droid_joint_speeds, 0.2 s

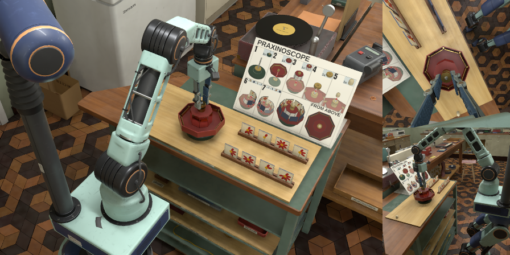R joints 7 29 16 95 -9 57 -63, 535 48 959, -1 0 -100, -97 25 1, 29. Torso joints 328. Base. Camera -506 -549 1996, 61 38 -70, 53 -85 0

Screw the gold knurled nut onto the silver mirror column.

[-0.32, -0.05, -0.42, 0.03, 0.22, -0.06, 1.74, 1.00, 0.000, 0.000, 0.000, 0.00]
